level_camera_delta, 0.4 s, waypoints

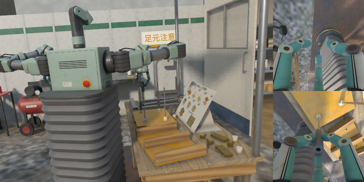R 25 265 1434, 0 100 0, 59 0 -81, 16, tips 0 -16 146, 13 8 146, -14 8 146. L -640 223 1515, 0 100 0, 73 0 69, 41, tips 0 28 146, 25 -14 147, -25 -14 147. Base. Camera 537, -1 21 98, 100 7 0

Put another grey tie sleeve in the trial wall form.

R500558501479500485485t500509496i488495494m512493494 L501500500500500500501t500500500i501500500m500500500 B500500500
